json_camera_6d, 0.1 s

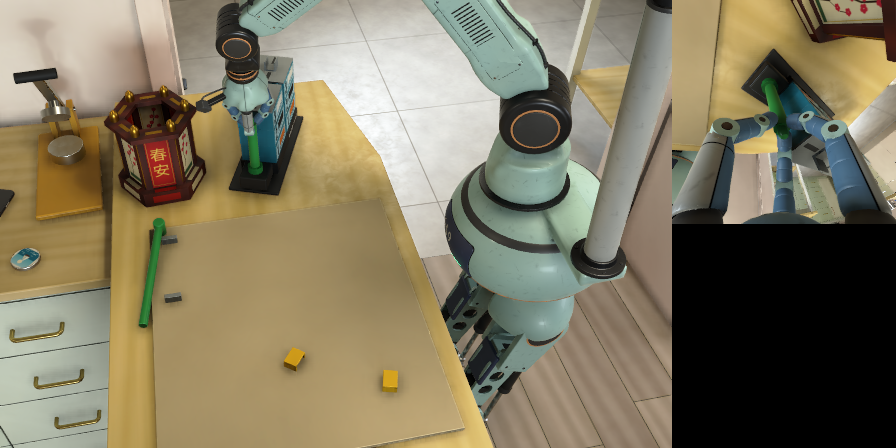R -173 -203 1458, -2 50 87, -9 -86 49, 13, tips 0 -17 145, 10 6 145, -13 9 145. Base. Camera 1046, 1 -71 -70
{"arm": {"position": [-0.173, -0.203, 1.458], "rotation": [-0.996, 0.072, -0.061, -0.093, -0.865, 0.494], "gripper": 0.013, "thumb": [0.000, -0.017, 0.145], "index": [0.010, 0.006, 0.145], "middle": [-0.013, 0.009, 0.145]}, "base": [0.000, 0.000, 0.000]}

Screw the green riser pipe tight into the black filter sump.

{"arm": {"position": [-0.173, -0.204, 1.458], "rotation": [-1.000, -0.014, 0.027, 0.025, -0.872, 0.489], "gripper": 0.016, "thumb": [0.000, 0.007, 0.132], "index": [-0.014, -0.009, 0.125], "middle": [0.015, -0.009, 0.123]}, "base": [0.000, 0.000, 0.000]}
